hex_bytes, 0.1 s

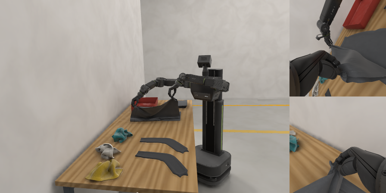R -117 530 1935, 1 86 -50, -100 0 -1, 0, tips 10 44 100, 19 47 104, 4 52 106, -11 45 102, -23 46 92. L 228 440 1871, -9 97 -24, 93 0 -36, 0, tips 17 -41 102, 19 -51 106, 3 -47 105, -10 -43 102, -23 -44 92. Base. Camera 676, -1 22 98, 100 6 0

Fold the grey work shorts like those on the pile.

8127FD7EA800800800FFF8008008008008008008008008008008008008008008007C97FE7D2800800800FFF800800800800800800800800800800800800800800800800800800
